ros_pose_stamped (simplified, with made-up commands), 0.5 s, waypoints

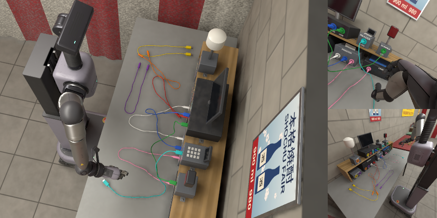R 357 -375 235, 33 36 -87, 94 -23 26, 18, tips 13 19 90, 14 61 92, 5 37 63, -9 34 55. Base. Camera 524 -758 1816, -2 42 -91, 98 20 7
pose: {position: {x: 0.3571, y: -0.3753, z: 0.2351}, orientation: {x: -0.743, y: -0.620, z: -0.250, w: 0.036}}
gripper: {position: 0.0177}
thumb: {thumb_x: 0.0134, thumb_y: 0.0186, thumb_z: 0.0902}
index: {index_x: 0.0138, index_y: 0.0608, index_z: 0.0915}
middle: {middle_x: 0.0053, middle_y: 0.0370, middle_z: 0.0631}
ring: {ring_x: -0.0086, ring_y: 0.0338, ring_z: 0.0550}
base: {forward: 0.0000, left: 0.0000, turn_left: 0.000}

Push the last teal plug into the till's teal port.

pose: {position: {x: 0.3115, y: -0.4155, z: 0.1001}, orientation: {x: -0.325, y: -0.914, z: -0.100, w: 0.219}}
thumb: {thumb_x: 0.0135, thumb_y: 0.0185, thumb_z: 0.0902}
index: {index_x: 0.0140, index_y: 0.0611, index_z: 0.0914}
middle: {middle_x: 0.0053, middle_y: 0.0370, middle_z: 0.0630}
ring: {ring_x: -0.0086, ring_y: 0.0339, ring_z: 0.0549}
base: {forward: 0.0001, left: 0.0000, turn_left: 0.000}
